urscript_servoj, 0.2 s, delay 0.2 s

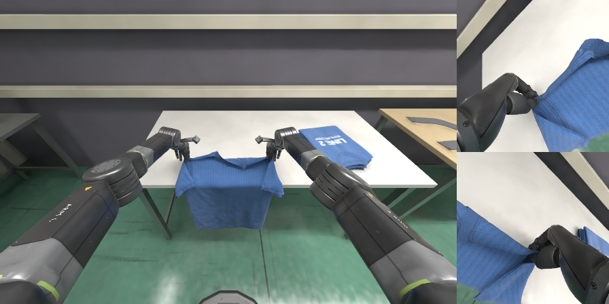R joints 68 10 -61 23 53 -50 13, 691 -210 77, -13 1 -99, 99 0 -13, 0, tips 12 46 122, 23 51 126, 2 52 128, -12 47 122, -28 49 109. L joints 72 11 -81 22 71 -46 13, 692 219 77, -13 0 -99, -99 1 13, 0, tips 17 -47 124, 23 -56 127, 7 -52 127, -13 -47 122, -27 -49 110. Torso joints 386. Base. Head 0 42. Camera 79 0 684, 74 0 -67, 0 -100 0
servoj([1.1848, 0.1748, -1.0613, 0.4018, 0.9196, -0.8732, 0.2296]) # right
rq_move(255) # right
set_thumb([0.012, 0.046, 0.122]) # right
set_index([0.023, 0.051, 0.126]) # right
set_middle([0.002, 0.052, 0.128]) # right
set_ring([-0.012, 0.047, 0.122]) # right
set_little([-0.028, 0.049, 0.109]) # right
servoj([1.2495, 0.1965, -1.4104, 0.3753, 1.2477, -0.8009, 0.2350]) # left
rq_move(255) # left
set_thumb([0.017, -0.047, 0.124]) # left
set_index([0.023, -0.056, 0.127]) # left
set_middle([0.007, -0.052, 0.127]) # left
set_ring([-0.013, -0.047, 0.122]) # left
set_little([-0.027, -0.049, 0.110]) # left
set_torso([0.386])
set_base([0.000, 0.000, 0.0000])
set_head([0.0015, 0.7323])

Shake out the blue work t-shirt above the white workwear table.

servoj([1.2302, 0.0850, -1.0459, 0.1959, 0.9663, -0.8191, 0.1212]) # right
set_thumb([0.021, 0.082, 0.099]) # right
set_index([0.018, 0.025, 0.112]) # right
set_middle([0.005, 0.035, 0.118]) # right
servoj([1.2532, 0.1441, -1.3892, 0.2659, 1.2735, -0.7862, 0.1593]) # left
rq_move(254) # left
set_thumb([0.021, -0.087, 0.099]) # left
set_index([0.018, -0.027, 0.113]) # left
set_middle([0.005, -0.038, 0.119]) # left
set_little([-0.028, -0.050, 0.110]) # left
set_torso([0.384])
set_head([0.0015, 0.7339])
